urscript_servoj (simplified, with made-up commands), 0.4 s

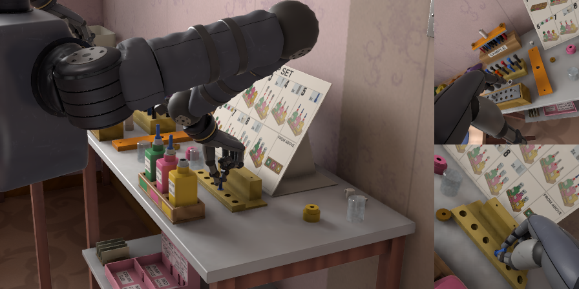R joints 105 22 -130 122 -141 67 -61, 477 -70 865, 5 0 -100, 100 2 5, 0, tips 15 37 125, 16 57 126, 6 44 74, -10 40 66, -21 39 59. L joints 0 73 35 130 77 -96 29, 397 395 1080, 0 0 -100, -100 0 0, 96, tips 15 12 123, 21 -106 124, 4 -106 125, -13 -107 122, -28 -104 102. Torso joints 671. Base. Camera -428 -1013 1413, 65 68 -34, 73 -68 1
right: servoj([1.8335, 0.3887, -2.2753, 2.1369, -2.4600, 1.1607, -1.0616])
right: rq_move(255)
right: set_thumb([0.015, 0.037, 0.125])
right: set_index([0.016, 0.057, 0.126])
right: set_middle([0.006, 0.044, 0.074])
right: set_ring([-0.010, 0.040, 0.066])
right: set_little([-0.021, 0.039, 0.059])
left: servoj([-0.0051, 1.2758, 0.6070, 2.2674, 1.3505, -1.6709, 0.5109])
left: rq_move(0)
left: set_thumb([0.015, 0.012, 0.123])
left: set_index([0.021, -0.106, 0.124])
left: set_middle([0.004, -0.106, 0.125])
left: set_ring([-0.013, -0.107, 0.122])
left: set_little([-0.028, -0.104, 0.102])
set_torso([0.671])
set_base([0.000, 0.000, 0.0000])

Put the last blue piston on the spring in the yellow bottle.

right: servoj([1.8408, 0.3905, -2.2718, 2.1415, -2.4516, 1.1619, -1.0652])
right: set_thumb([0.017, 0.052, 0.119])
right: set_index([0.019, 0.043, 0.120])
right: set_middle([0.006, 0.044, 0.071])
right: set_ring([-0.010, 0.040, 0.063])
right: set_little([-0.020, 0.039, 0.056])
left: servoj([-0.0052, 1.2748, 0.6084, 2.2681, 1.3505, -1.6720, 0.5106])
